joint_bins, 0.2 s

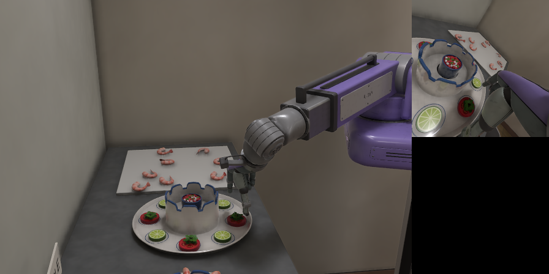R joints -57 82 67 -34 -98 114, 418 369 76, 0 -1 -100, 54 -84 1, 63, tips 15 -9 122, 16 103 119, 6 36 87, -8 31 78, -18 33 70. Torso joints 703. Base. Camera 244 1231 532, 27 -91 -31, -96 -28 -1

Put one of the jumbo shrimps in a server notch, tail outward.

136 131 119 126 128 121 140 128 134 128 128 123 129 128 128 128 128 128 128 128 128 128 128 128 128 128
